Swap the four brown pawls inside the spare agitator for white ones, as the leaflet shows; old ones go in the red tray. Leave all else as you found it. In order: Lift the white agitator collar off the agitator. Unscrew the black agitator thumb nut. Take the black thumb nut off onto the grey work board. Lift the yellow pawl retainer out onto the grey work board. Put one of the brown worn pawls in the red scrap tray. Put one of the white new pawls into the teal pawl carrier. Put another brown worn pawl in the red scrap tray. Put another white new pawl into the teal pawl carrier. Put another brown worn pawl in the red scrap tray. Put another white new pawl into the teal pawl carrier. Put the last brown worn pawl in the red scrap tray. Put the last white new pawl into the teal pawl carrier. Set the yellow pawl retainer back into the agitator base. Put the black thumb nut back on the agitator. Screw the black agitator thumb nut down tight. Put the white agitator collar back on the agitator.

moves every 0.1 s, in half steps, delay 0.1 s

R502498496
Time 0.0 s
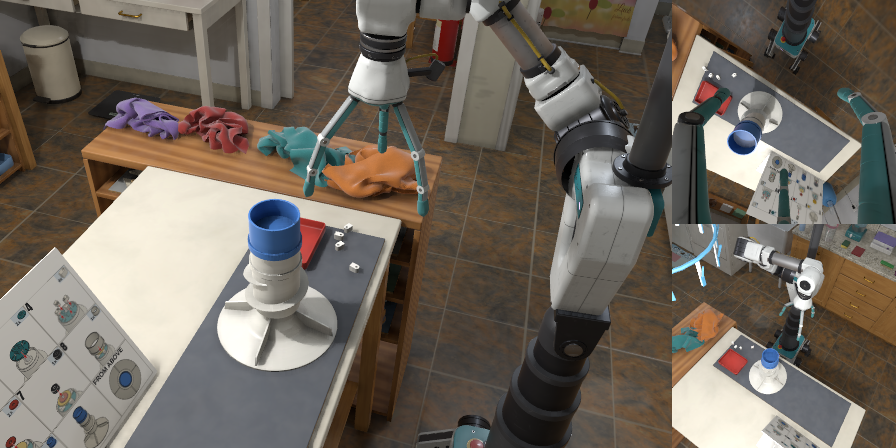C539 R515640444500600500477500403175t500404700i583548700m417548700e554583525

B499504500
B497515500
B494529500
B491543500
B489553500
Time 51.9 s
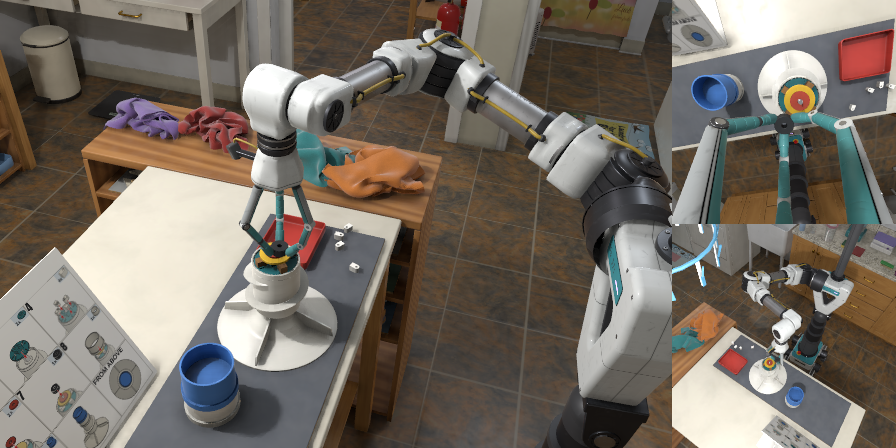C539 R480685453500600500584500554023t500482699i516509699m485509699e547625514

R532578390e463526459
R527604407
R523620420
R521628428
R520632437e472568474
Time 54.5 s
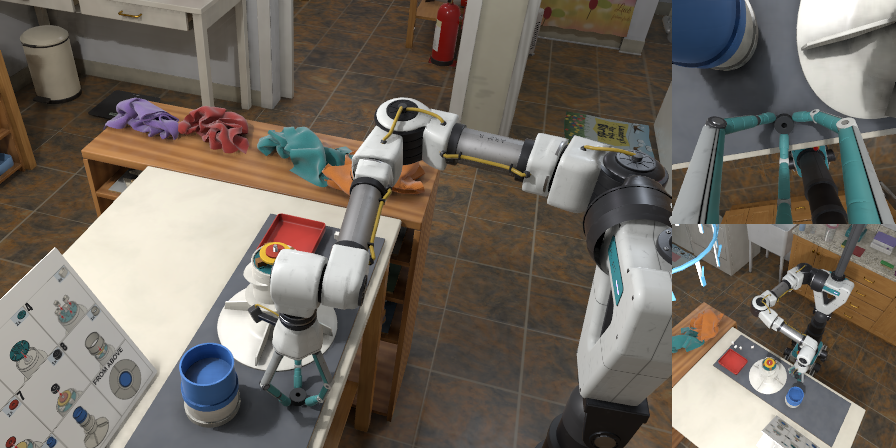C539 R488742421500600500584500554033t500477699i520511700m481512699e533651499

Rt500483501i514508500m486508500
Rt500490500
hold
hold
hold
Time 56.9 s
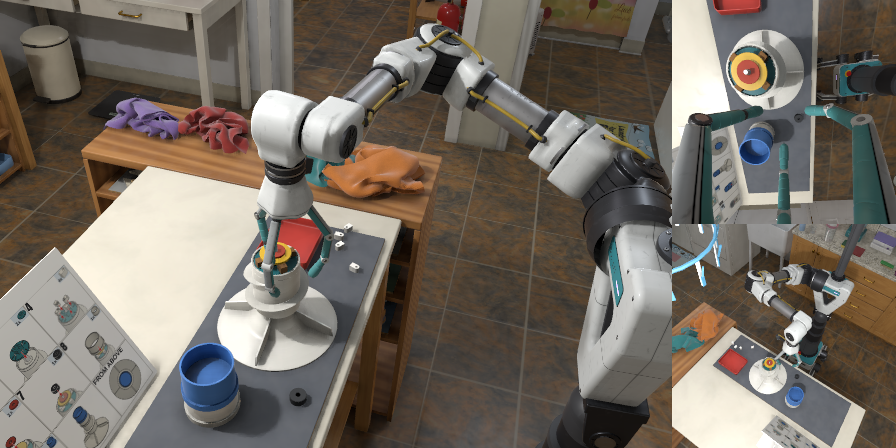C539 R482687445500600500558500419073t500457699i537521700m463521699e546620511

R480508598502554501500
R485522568502528501500
R494520532
hold
R500502500
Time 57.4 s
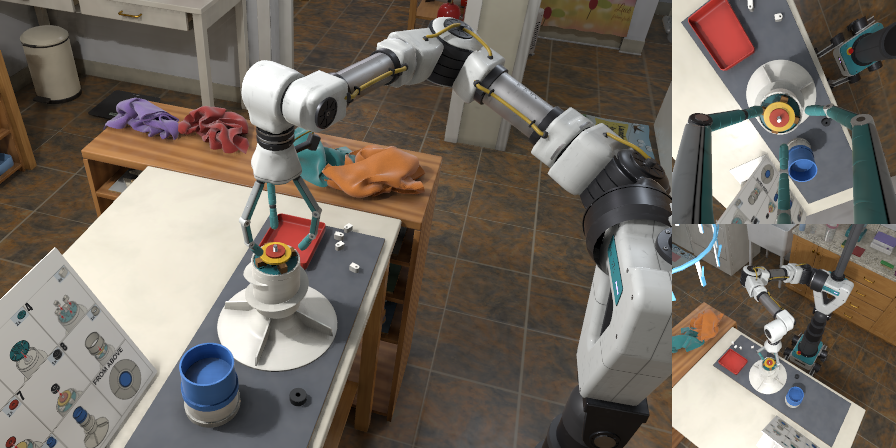C539 R478688465500600500524500403073t500457699i537521700m463521699e552621519

hold
hold
R501512498
R502524496500502500500
R502534496
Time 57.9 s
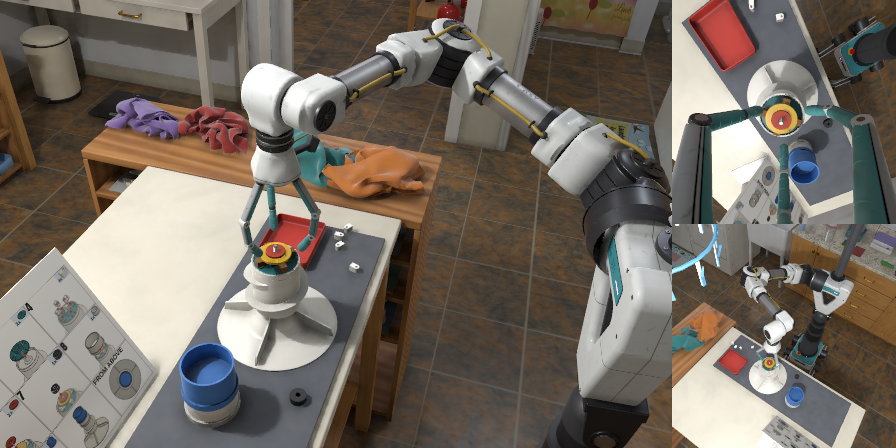C539 R478690465500600500525500403073t500457699i537521700m463521699e552622519

R502532496
R503526497500502500500
R503518499
R501510498
hold
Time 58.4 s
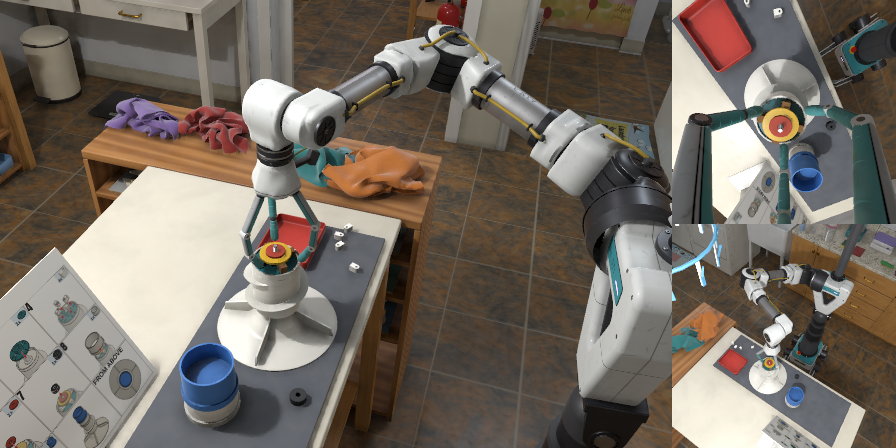C539 R478696465500600500523500403073t500457699i537521700m463521699e551625520

hold
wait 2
Rt500505500i495497500m505497500
Rt500511500i490494500m510494500
Rt500512500i489494500m510494500
Rt500511500i490494500m510494500
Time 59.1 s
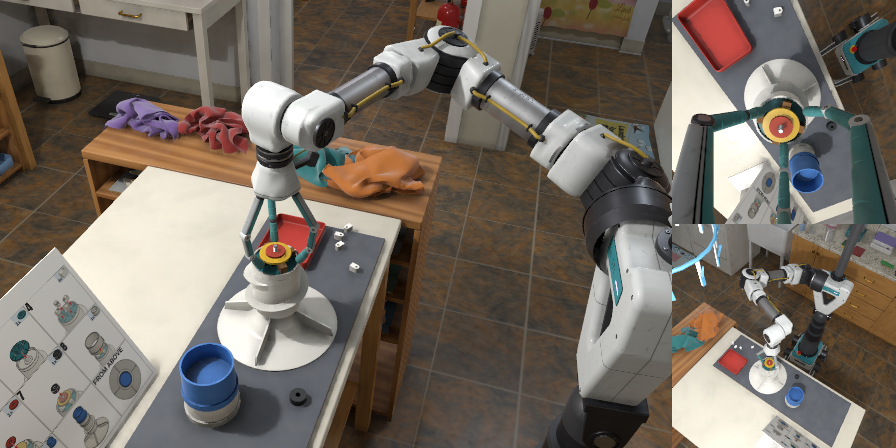C539 R477696465500600500523500403061t500463699i532518700m468518700e551625520

R503498497t500503499i497499499m505496499
Rt500506498i494497498m510492497
Rt500510497i490494496m514490495
Ri491495497
R503494497
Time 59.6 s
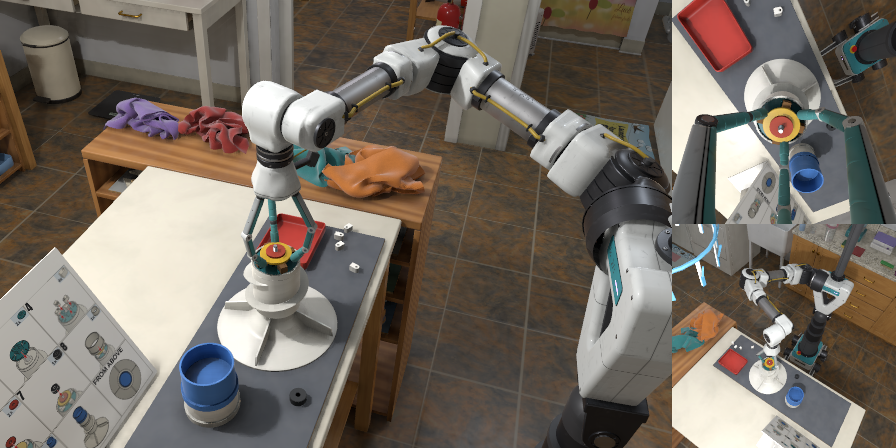C539 R477696465500600500523500403052t500466699i525514699m471518700e551625520

R502490496i492496498
R502484496
R502478496
R503472497e503484497
R503466497m513489497
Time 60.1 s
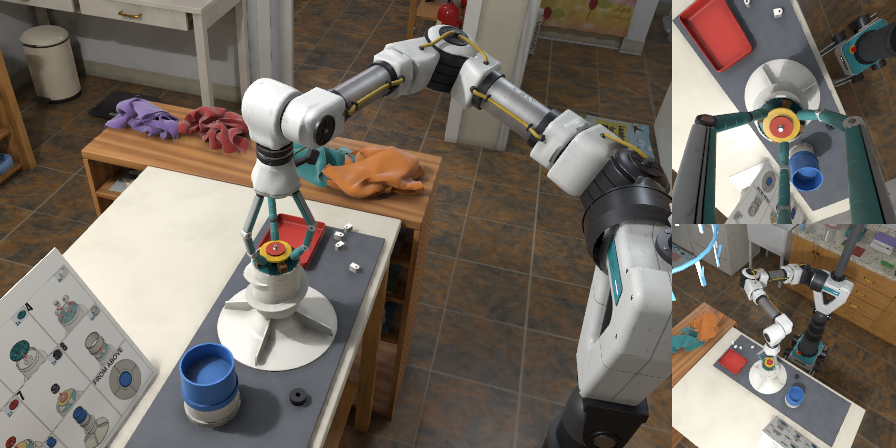C539 R477695465500600500523500403052t500466699i525514699m471518699e551625520

R504460491
R508452477
R511452450
R519462419
R526482393e473480457
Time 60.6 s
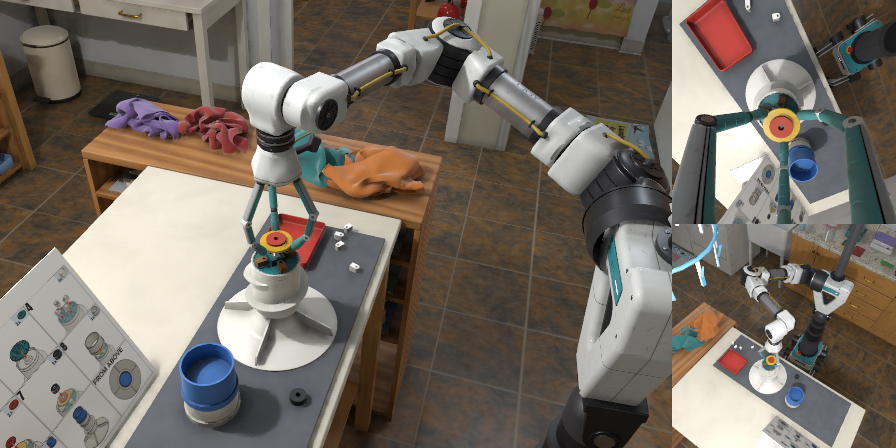C539 R478687462500600500523500403052t500466699i525515699m470517699e551620518

R529498382e470484454
R529518382e467492452
R529540388e465508456
R527566402e465518460
R524586418
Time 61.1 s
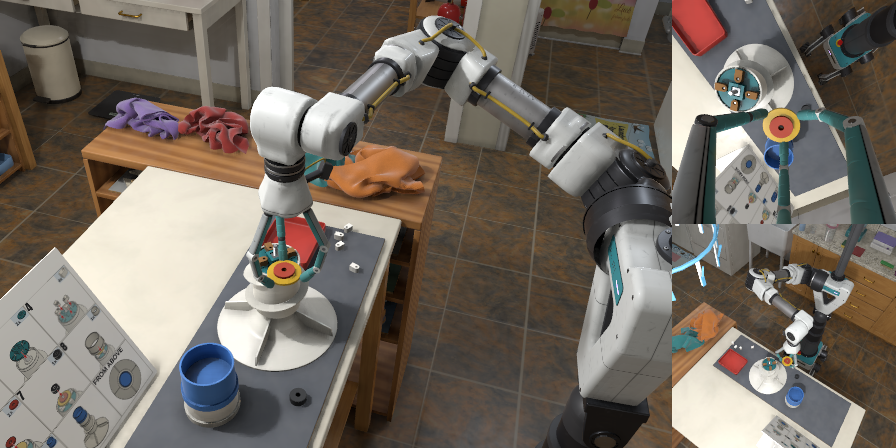C539 R483687440500600500523500403052t500466699i525515699m470517699e545617507

R521600433i493496498m513488496
R520608441
R519612447
R517616453e472556479
R515616463e477556483
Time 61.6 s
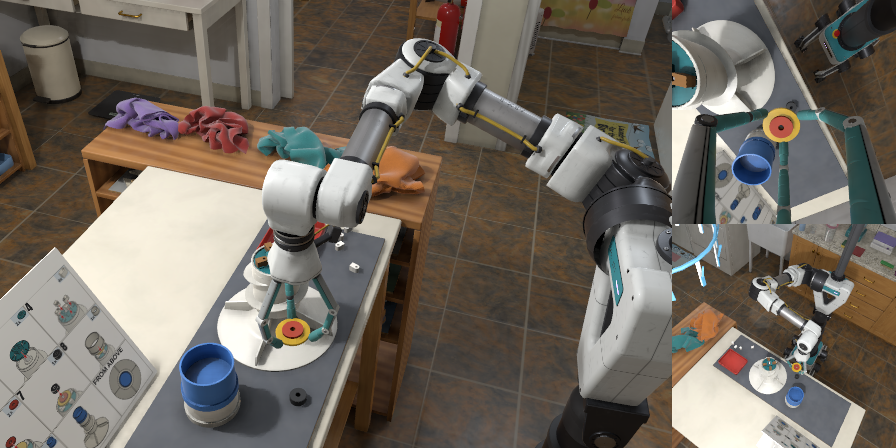C539 R488708425501600500523500403052t500466699i525515699m470517699e538625501

R510620474
R507612484
R504594491
R502570495
R503548499
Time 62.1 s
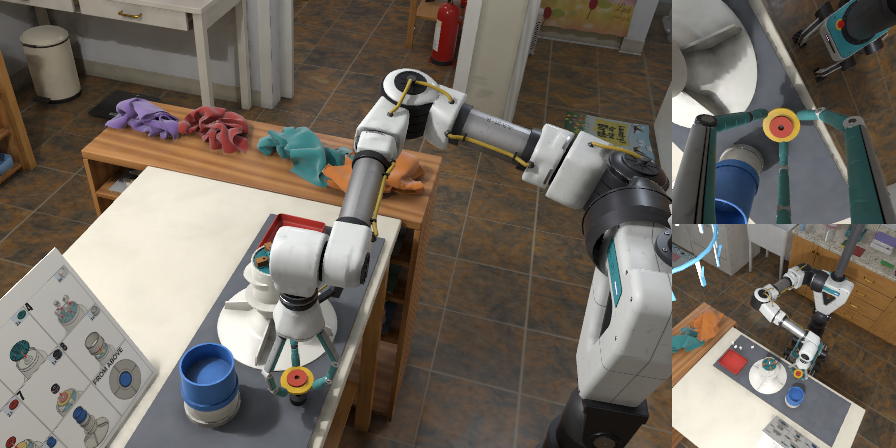C539 R489732420501600500523500403052t500466699i525515699m470517699e533638498

R503530499i494496499
R501518498
R503510499
hold
hold
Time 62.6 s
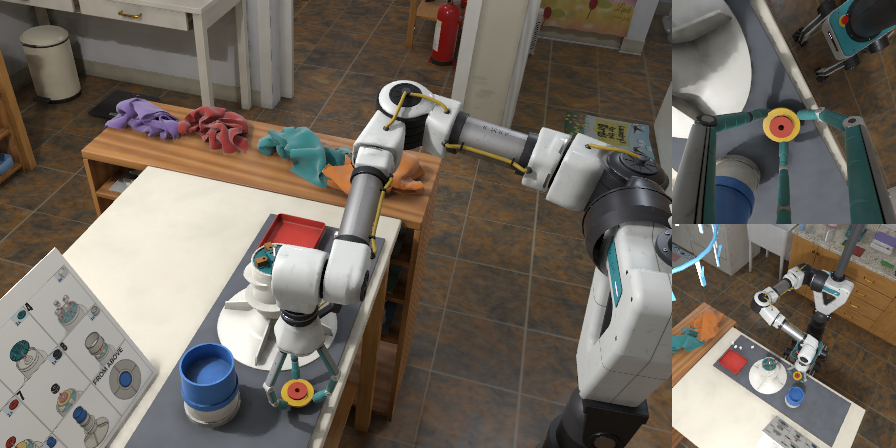C539 R489739420501600500523500403052t500466699i525515699m470517699e533642497

R501500498
hold
hold
Rt500508498i496497499m510491497
Rt500503499i498499499m503497499
R502496496t500499500i500501500m499500500
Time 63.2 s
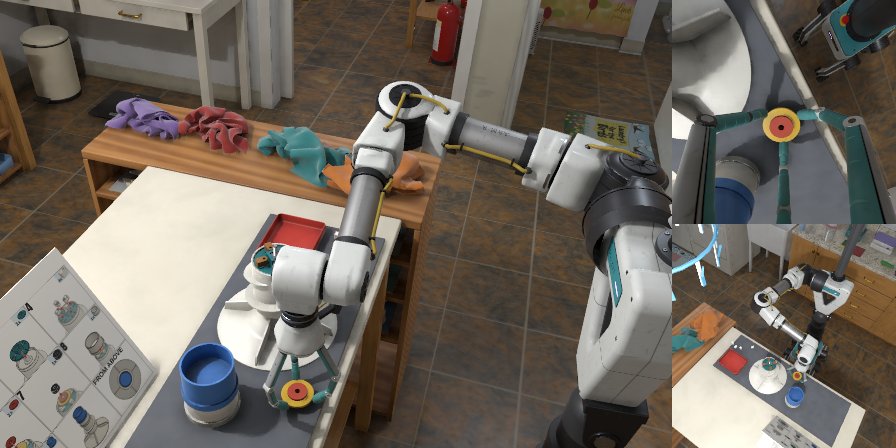C539 R489740420500600500523500403053t500465699i526514699m470517699e533642498

Rt500499500i501501500m499501500
Rt500498500i502501500m499501500
Rt500498500i503501500m498501500
Rt500495500i507503500m496502500
Ri508505500m496502500
hold
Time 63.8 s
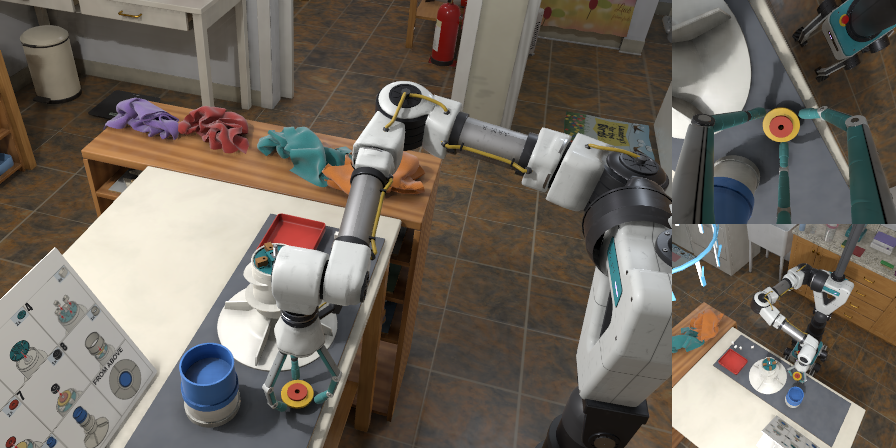C539 R489739420500600500523500403062t500461699i530517699m467519699e533642497

hold
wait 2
R503496499
R503488499e502490501
R501480498t500499501i501500501e501484498
R501470498
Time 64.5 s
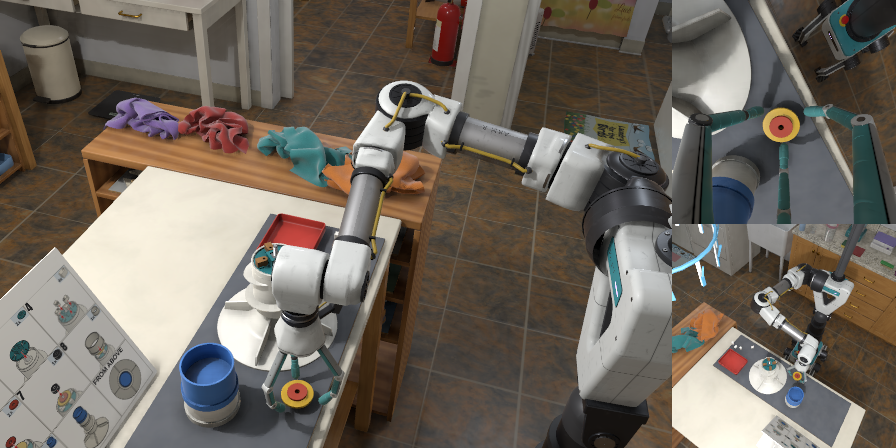C539 R489739420500600500523500403070t500459699i535521699m464521699e533642498

R502466496
R501456498
R501454498
R503464499
hold
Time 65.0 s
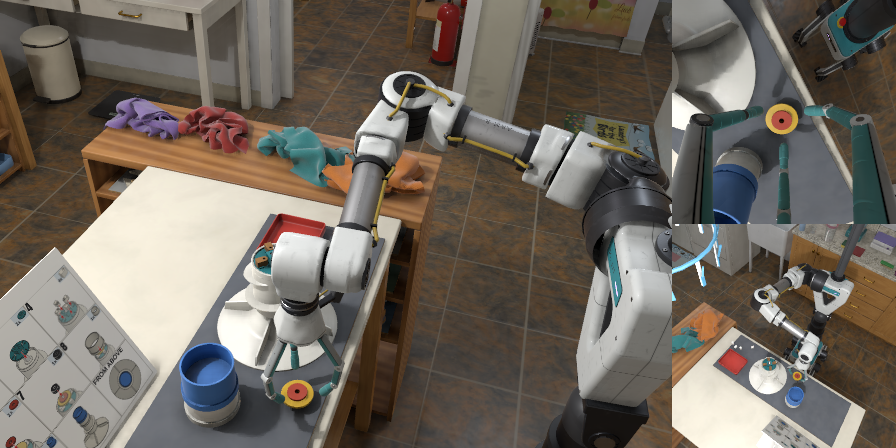C539 R489732420500600500523500403071t500458700i536521700m464521699e533637498

hold
R502496496
hold
hold
R501468498502498501500t500506500i495497500m505497501
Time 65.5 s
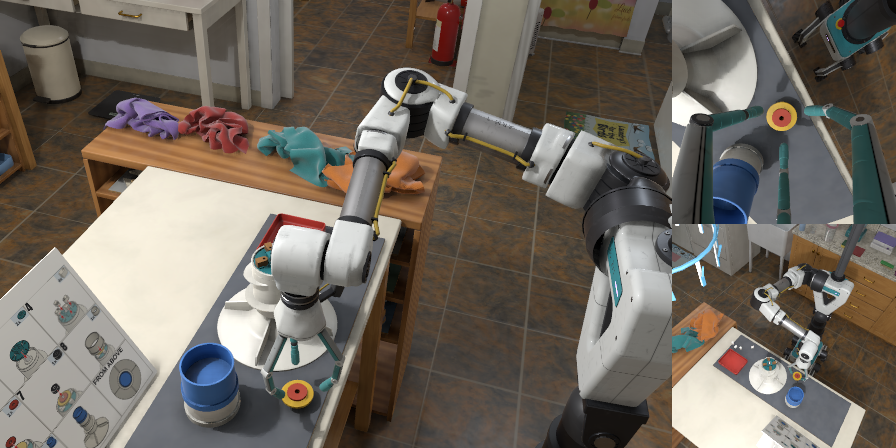C539 R489730420500600500523500403071t500458700i536521700m464521699e534636498

R499434502502496501500t500512500i490494500m509495501
R495398515500492500500t500513500i489494500m510494500e518450515
R492380532500488500500t500513500i489494500m511493500e526444525
R487372549500486500500t500513500i489494500m512493500e534440533
R484372559500484500500t500504499i495497499m505497499e536446536
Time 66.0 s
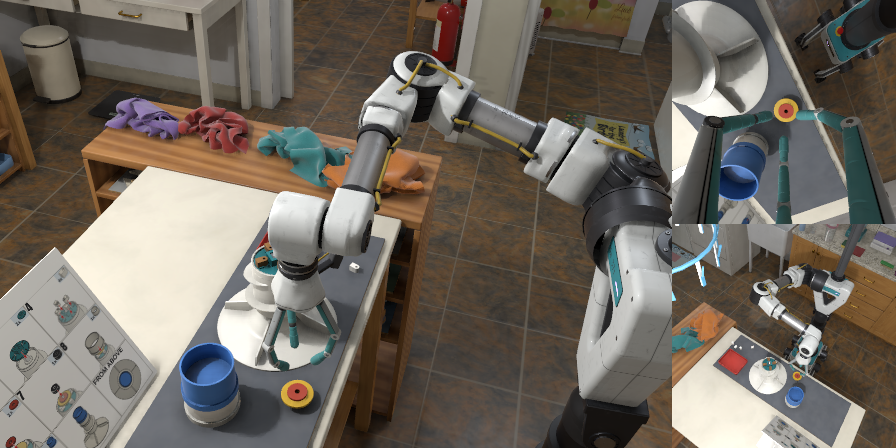C539 R488713424500600500528500404037t500476700i522513700m478512700e536629500

R482374564500484500500t500508498i489494497m510494497e535452534
R481380572500484500500t500501500i499500500m501500500e535458534
R474398587501484498500t500504499i496498499m505498499e536468536
R468422604500484500500t500498501i502501501m498501501
R462454619503484499500t500499501
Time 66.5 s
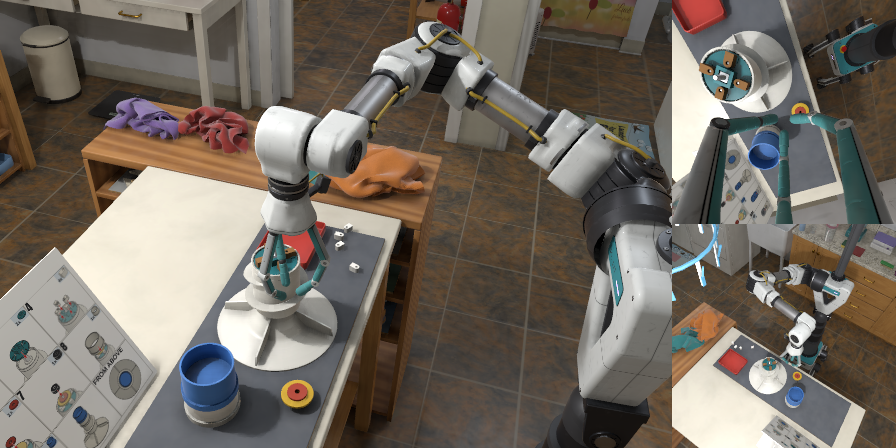C539 R484690439500600500539500408019t500484698i514508698m487508698e544619508

R458480626502484501500t500499501
R458498628502488501500
R461506621502492501500e524524539
R470514596e516518527
R479522565e508516517
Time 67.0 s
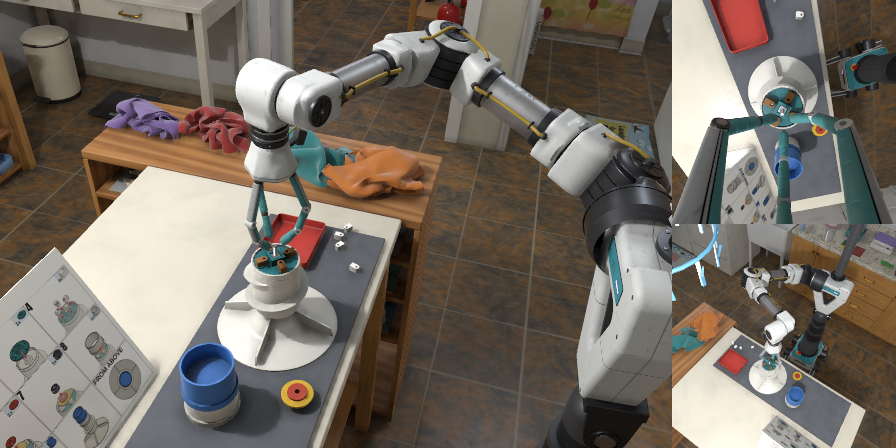C539 R475687465500600499547500412023t500482700i515509699m485509699e550622517

R490518533
hold
hold
hold
hold
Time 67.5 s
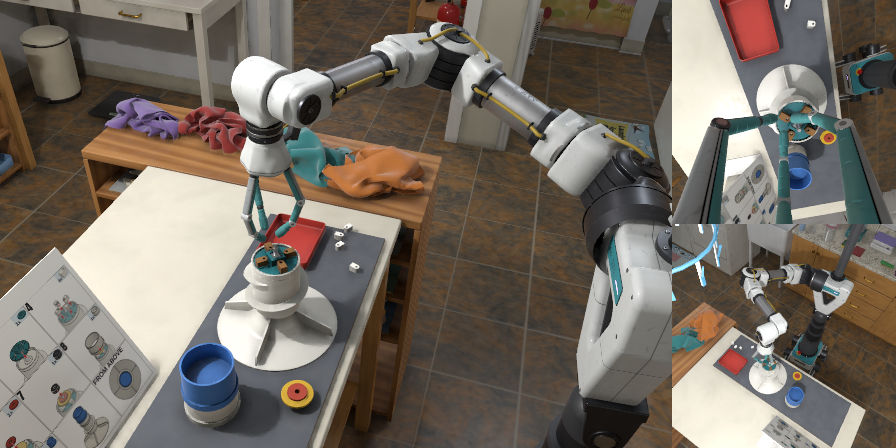C539 R473690472500600500547500412023t500482700i515509699m485509699e551624519

R501512498
R501526498
R502536496
R502536496
R502530496
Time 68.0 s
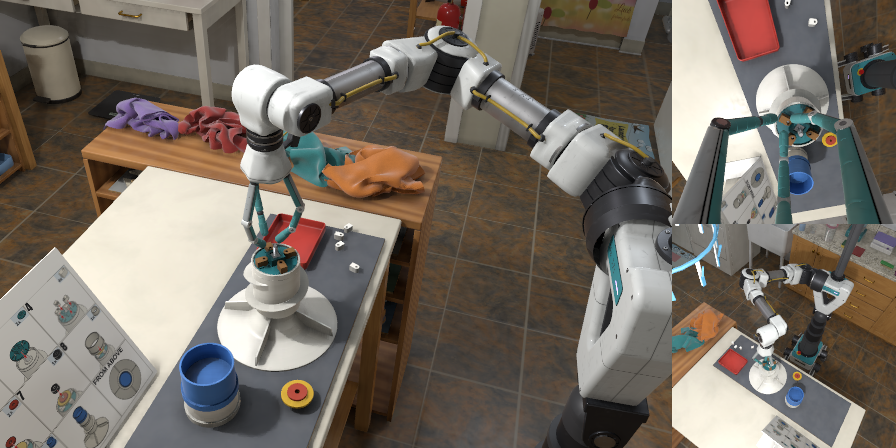C539 R473694472500600500547500412023t500482700i515509699m485509699e551625520

R502522496500498500500
hold
hold
R502500496500500500500
hold
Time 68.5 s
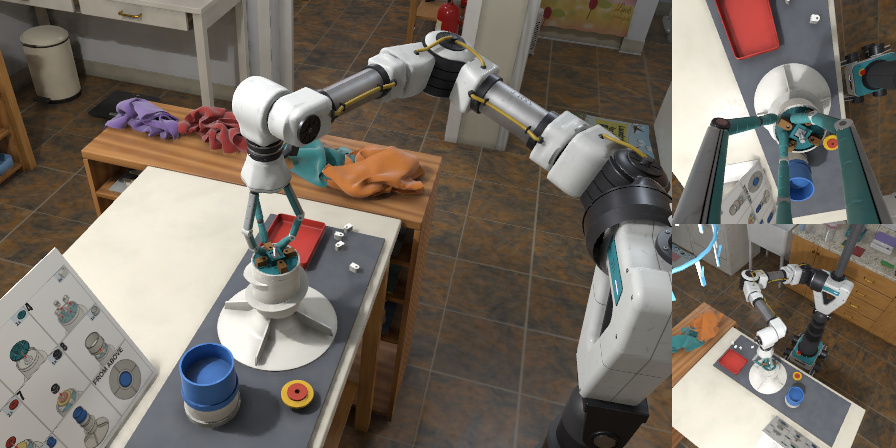C539 R473698472500600500548500412023t500482700i515509699m485509699e551628520

hold
Rt500505500i497498500m504498500
hold
Rt500505500i497498500m504498500
Rt500501500i497498500m503498500
Rt500504499i497498499m504498499
Rt500508497i491495497m509495497
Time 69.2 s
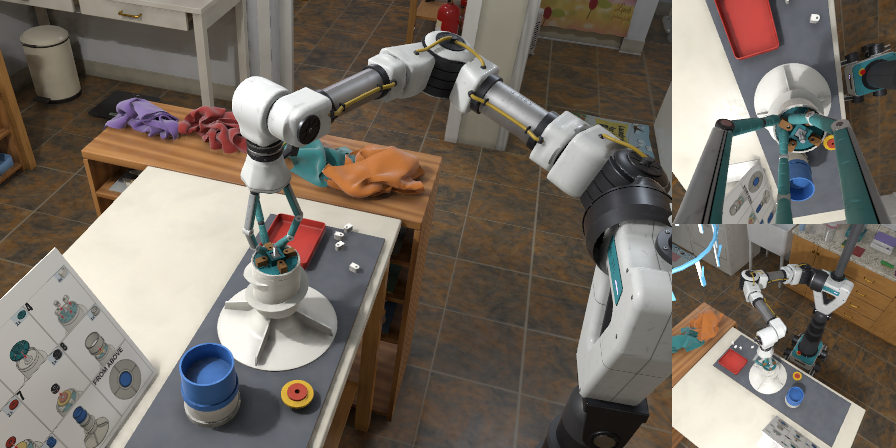C539 R472698472500600500548500412014t500487700i512507699m489506700e551628520

Rt500513495i486493494m514493494
hold
R503492497
R504486495t500511496
R504476495
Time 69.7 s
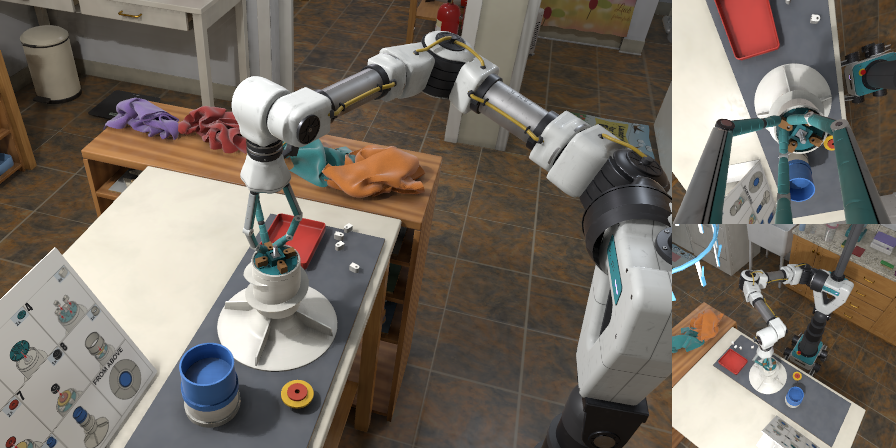C539 R472698472500600500548500412010t500489699i511506699m490505699e551628520

R502470496
R503458499e503482497
R505442504t500505498i486495495m515496494e506472496
R515438531500510500500
R530448570500530500500
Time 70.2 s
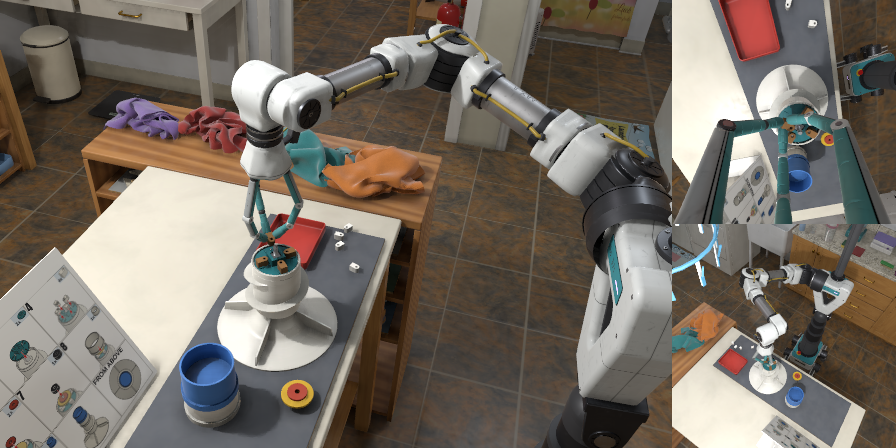C539 R473690473500600500548500412007t500493697i511505698m490504698e551625520

R541474604500552500500t500505499i485496495
R545504624500574500500m515497495e572506565
R542534626500588500500
R533556622500594500500m516497494
R527574615501596498500t500504499i484496495
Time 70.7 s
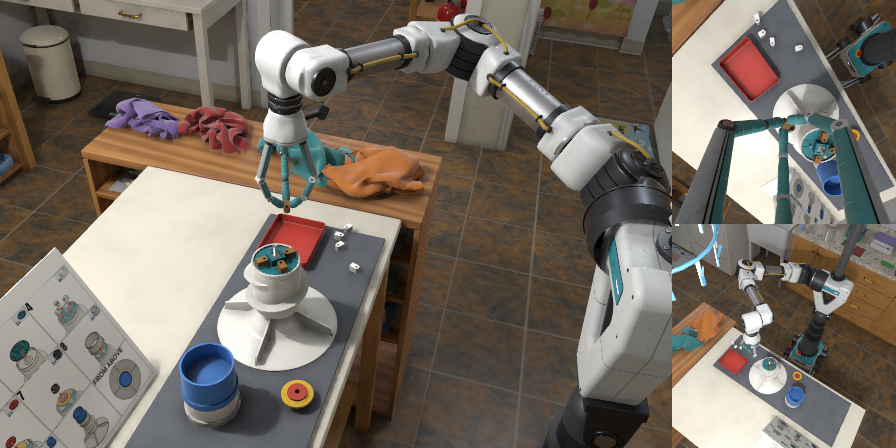C539 R480689495500600500505500400007t500493698i511505698m490505699e563623530

R522584611501598498500
R521588608501598498500t500503499i484496494e541542536
R519592608502598501500m516497494e544538533
R518594605502598501500e538538528
R519600599502598501500i484497494e529544524
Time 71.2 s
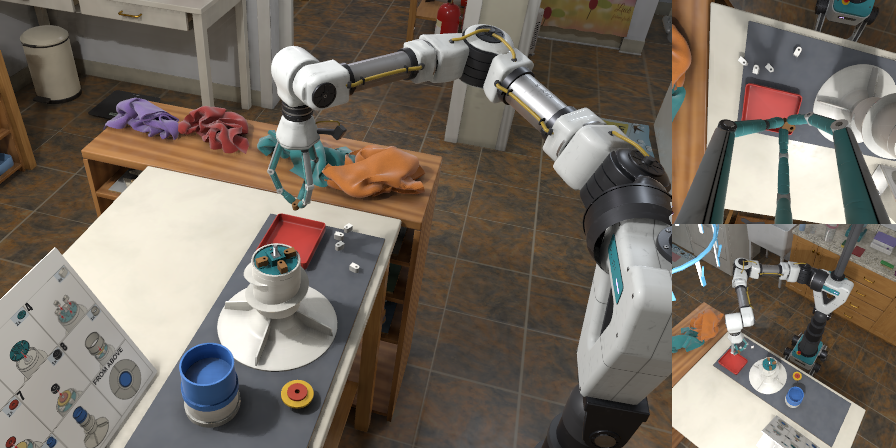C539 R485707519501600500439500421007t500493698i511506698m490505698e573631539

R517606584502584501500t500502499e522546519
R514616566502562501500m516498494e514548513
R510612542502536501500e506544507
R506596520e495540502
R504572506e494528499
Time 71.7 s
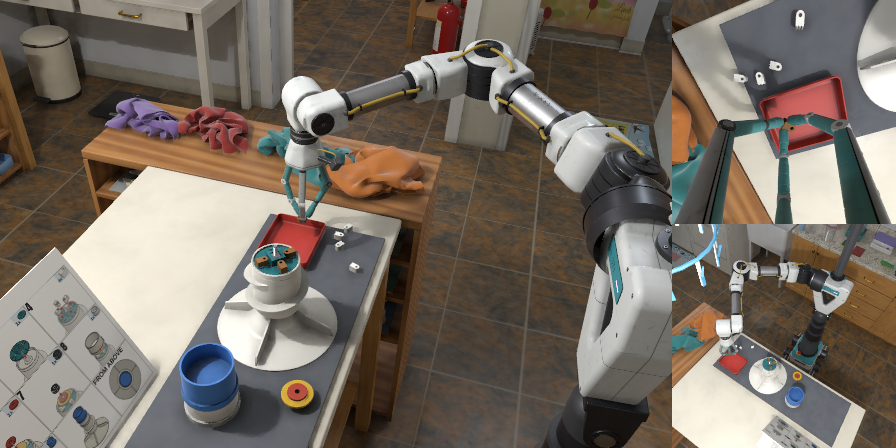C539 R487730534501600500409501459008t500493698i511506698m490505698e578640543

R503548499t500501500m517498494
R501528498i484497494
R502518496
R502510496
R502504496499500502500i484498494
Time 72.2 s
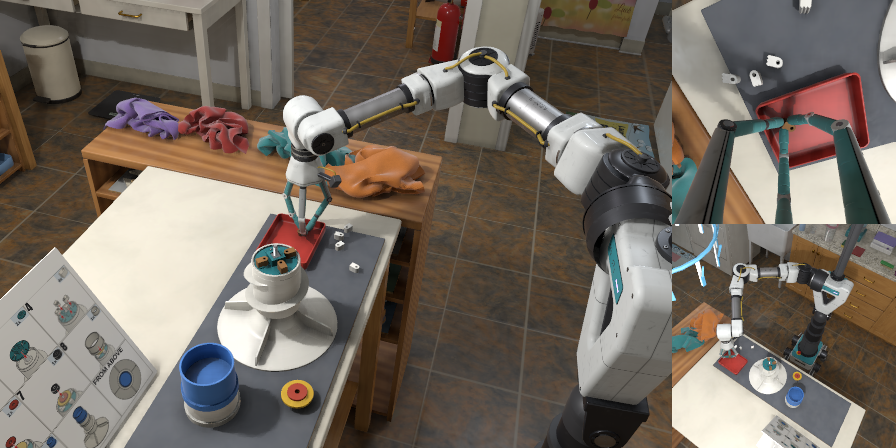C539 R487740534501600500408501460008t500493698i511506698m490505698e577644542

Ri484498495
hold
hold
Rt500501500i492499498m508499498
R501498498t500501500i499500500m500500501
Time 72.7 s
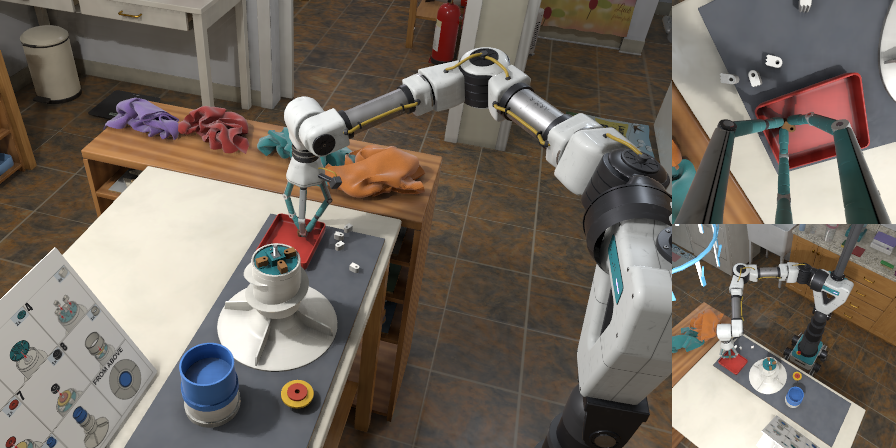C539 R487740534500600500408500460008t500493698i511506698m490505698e577645543

Rt500499500i501500500m499501500
Rt500498500i501501500
Rt500497500i501501500m499501499
Rt500497500i502502500m498502500
Rt500492500i505503500m495503500
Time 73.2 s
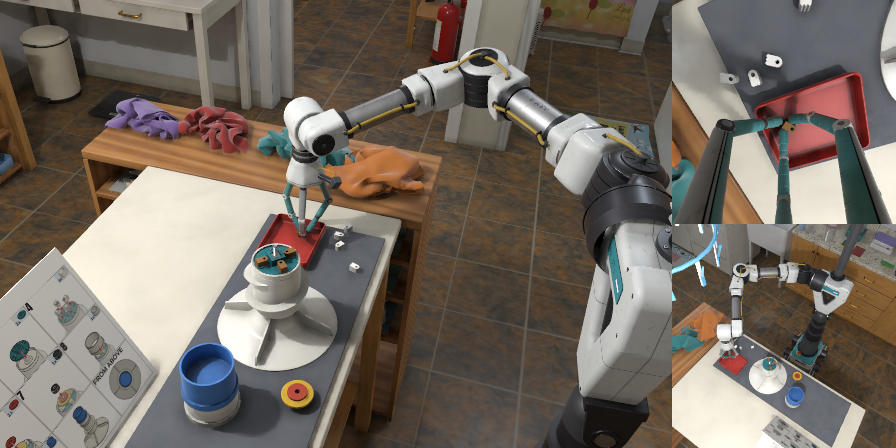C539 R487740534500600500408500460013t500490698i513507699m488506699e577645543

Rt500492501m496503501
Rt500494501i502501501
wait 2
R502496496t500499500m499500500
R502490496
R502480496
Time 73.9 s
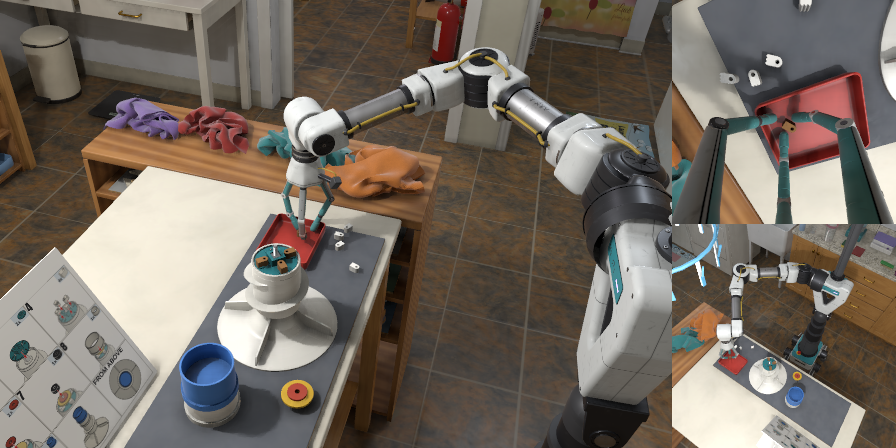C539 R487740534500600500408500460026t500481699i517510700m483510699e577645543

R502464496
R503446497
R516438483
R537438462
R561450438
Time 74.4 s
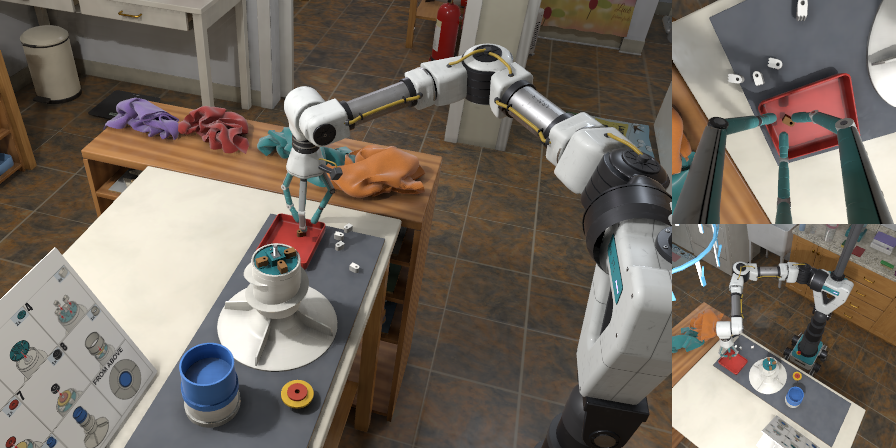C539 R488733534500600500408500460027t500480699i517510700m483510700e579642543

R577470421
R588486412
R590494407
R588502408
R583510413
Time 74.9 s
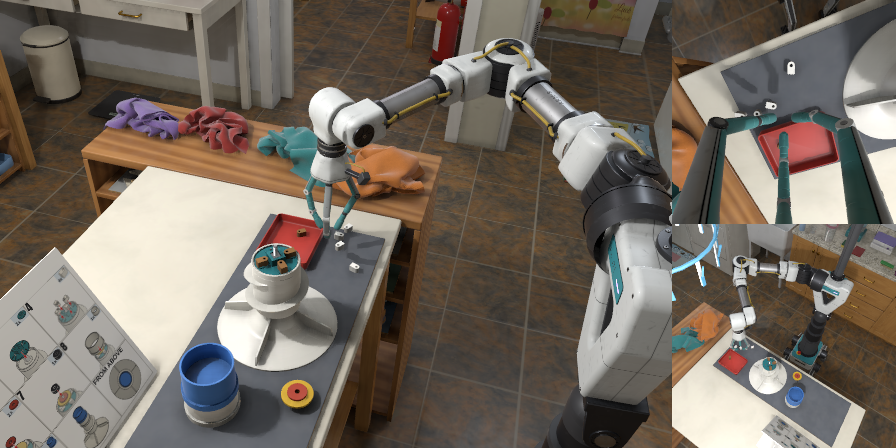C539 R502727519499600500408500460027t500480699i517510700m483510700e590641548

R568522432
R544532456
R521532477e504500502
R507522490e498494499
hold
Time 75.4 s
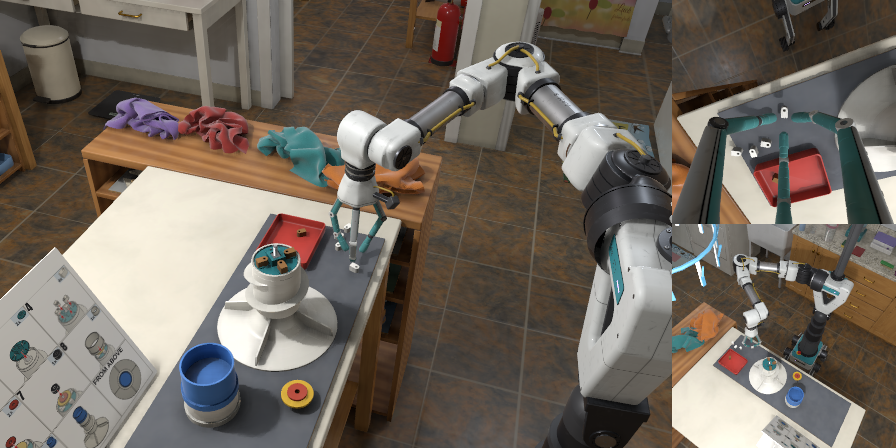C539 R515732507500600500408500460027t500480699i517510700m483510700e595644549

hold
hold
hold
R503512497500498500500
R503524497500496500500
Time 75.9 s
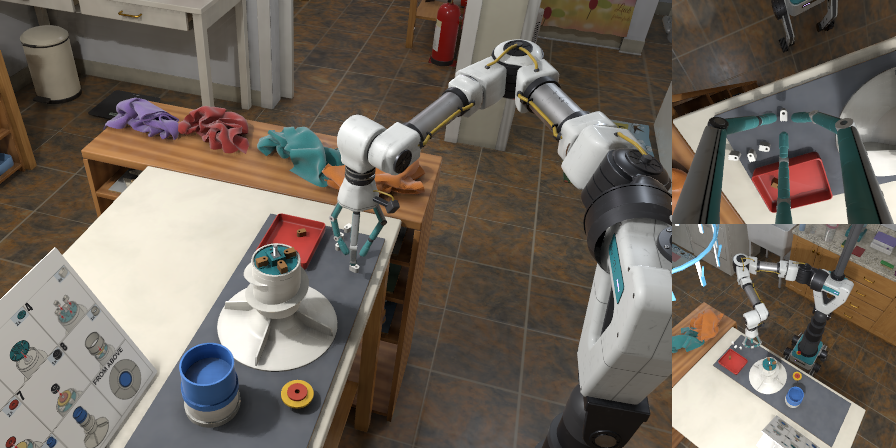C539 R515733506500600500408500460027t500480699i517510700m483510700e594642549

R505534498
R503534497
R502528496
R502520496
R501510498
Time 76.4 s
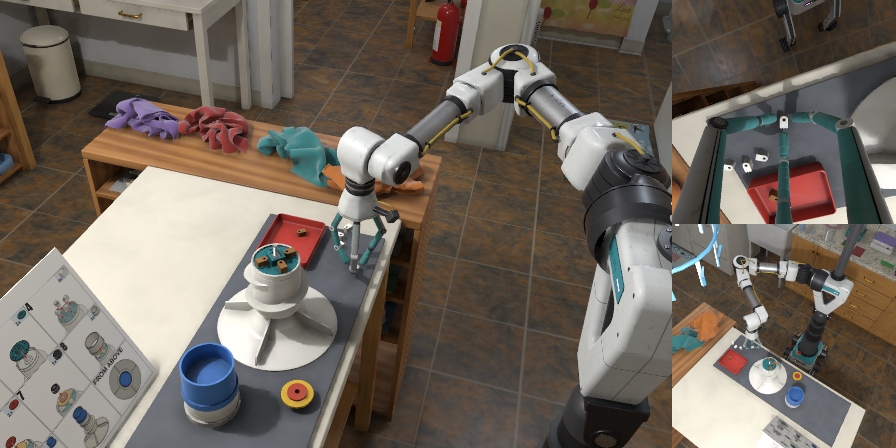C539 R515740506500600500409500458027t500480699i517510700m483510700e593645549

hold
hold
hold
Rt500502500i497499500m503499500
Rt500508500i495497500m505498500
Rt500504500
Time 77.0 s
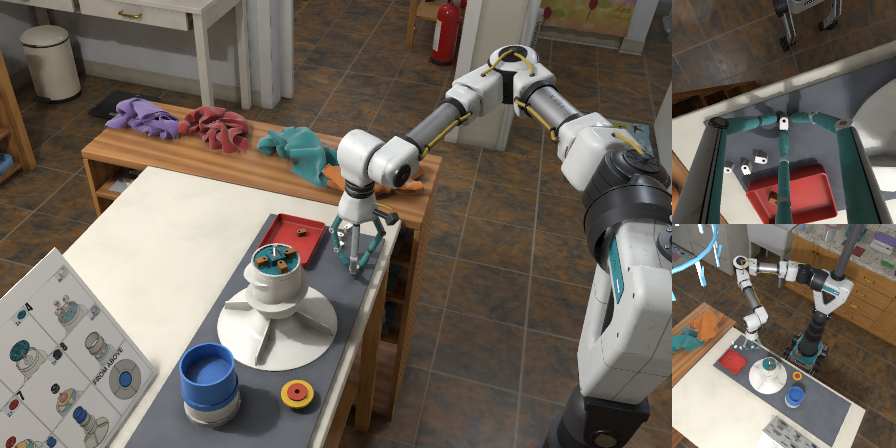C539 R515741506500600500409500458024t500482699i516509700m484509700e593645549

Rt500504500i495497500m504497500
Rt500504500i496498500m504497500
Rt500505499i494497498m506497498
Rt500508497i489493495m511494495
Rt500511496i485490493m514492494
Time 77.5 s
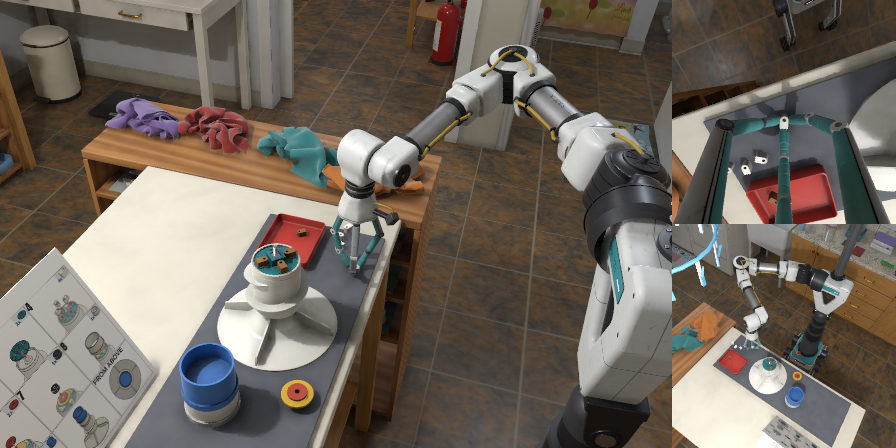C539 R515741506500600500409500458012t500488699i511507700m490506699e593645549

Rt500508497i490492495m509495496
R501488498m507496497
R501476498t500509496i490491495
R502456496
R502438496500502500500
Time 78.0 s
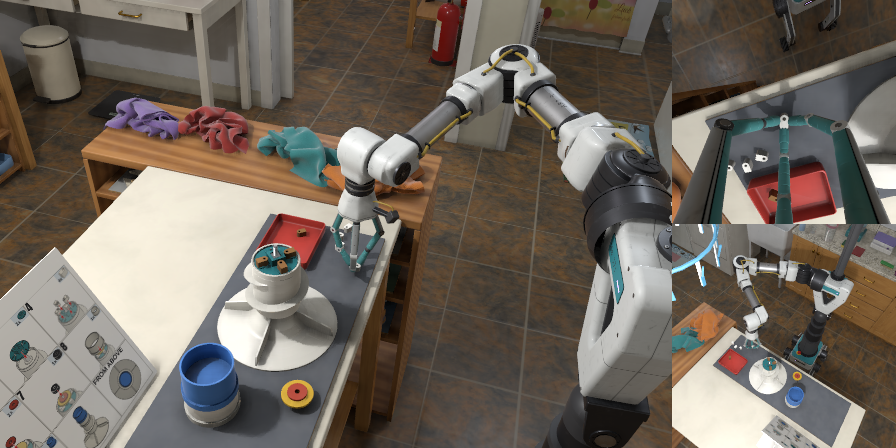C539 R515739506500600500409500458010t500488698i509507699m491505698e594645549

R495412491500510500500i490489495m508495497
R488392483500518500500
R475380469501524498500t500510497m509495497e473446486
R462378457501526498500
R452380446501526498500
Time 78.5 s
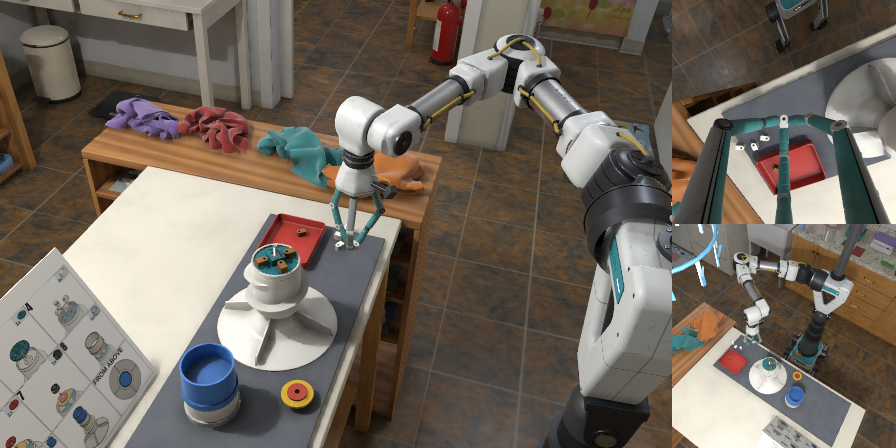C539 R512720503500600500405500467009t500488698i510506699m492505698e593639548

R447382439500526500500
R445384438500526500500
R443386437500528500500i490488495m508495497
R436396434500528500500e429442448
R425408429500528500500e422442439
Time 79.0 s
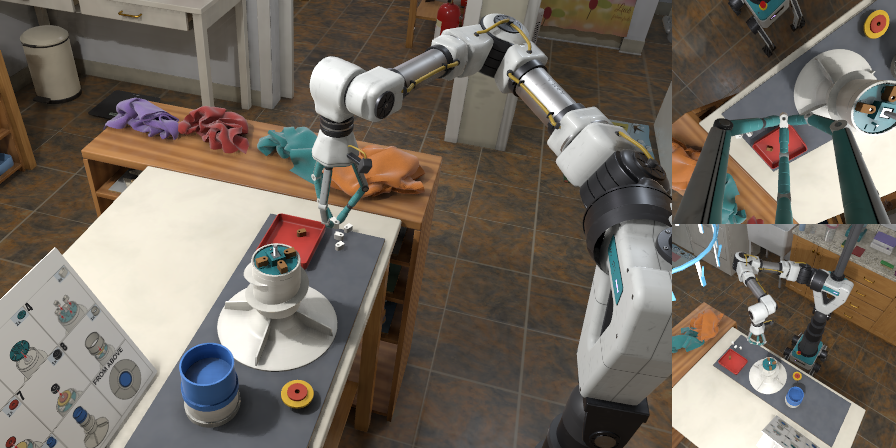C539 R501696492500600500401500486009t500487698i510505699m492505698e580627541

R410430427500524500500e413454430
R398454425500522500500e406470422
R392482429t500511496i489489494m506496497e405482418
R396504433e411496420
R423526452501504503500t500512496i488488494m507495497
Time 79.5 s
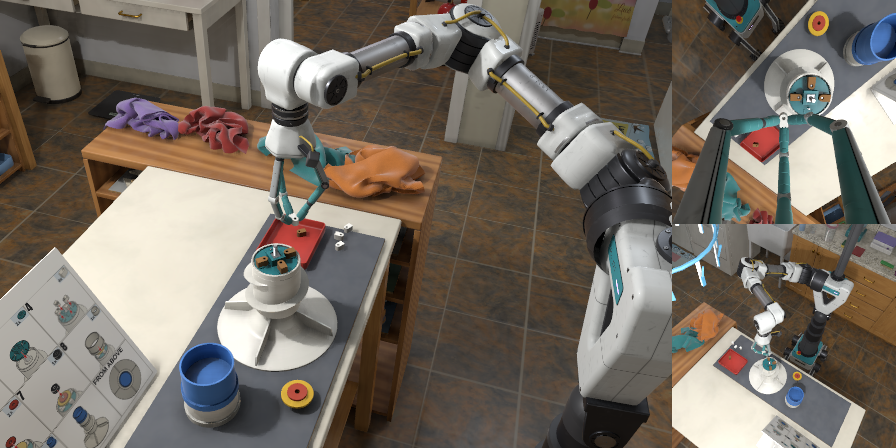C539 R481685477501600500400501502009t500487698i510505699m492505698e561617526

R454542470501502503500t500513495i487487493m509494496
R482542487
R495532496t500509497i491490495m502498499
R502516496
hold
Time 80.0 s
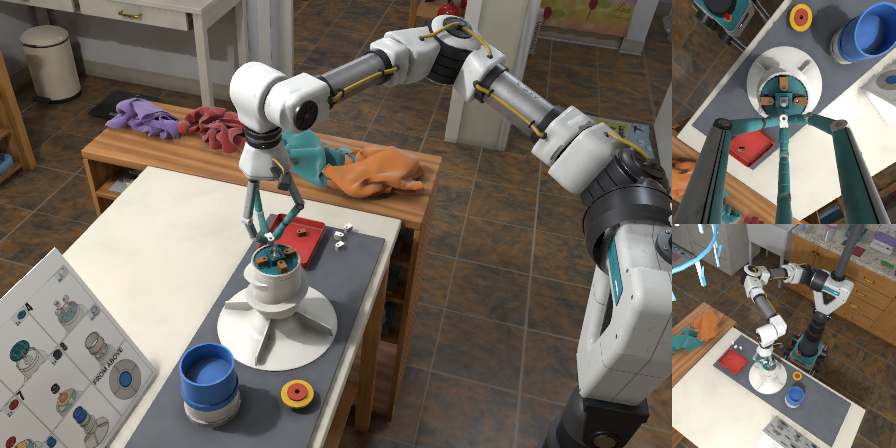C539 R472693472500600500400500503010t500488698i511505699m492505698e552620518

Rt500510497
hold
R501498498
hold
R501500498500502500500
R501504498500504500500
R501510498
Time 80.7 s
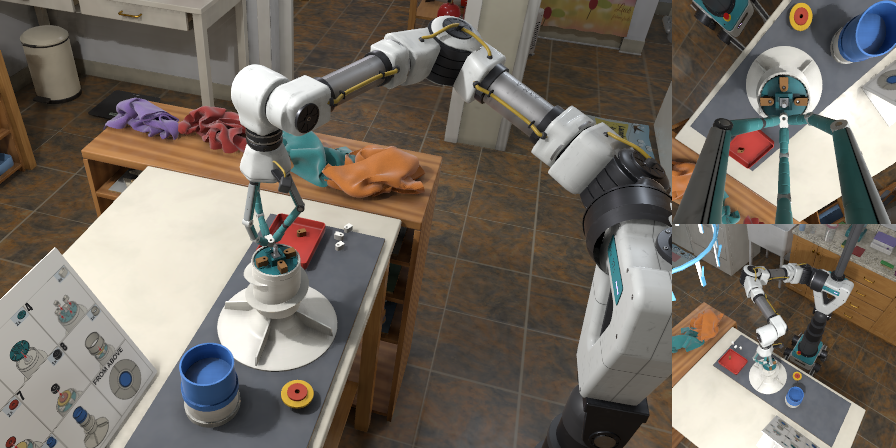C539 R473693472500600500400500503010t500488698i511506699m492505698e552621519

R501512498500504500500
R501512498
R501512498m502497499
R502512496
R502512496
